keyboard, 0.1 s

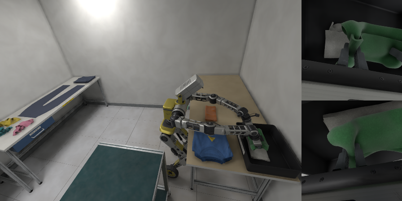R 731 1007 740, 46 89 -1, 24 -11 96, 15. L 774 1003 884, 40 82 -40, -42 -22 -88, 14. Base. Camera 1913, -7 54 84, 99 13 0

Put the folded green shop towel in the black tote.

R> f5 x5 L> f4 x4
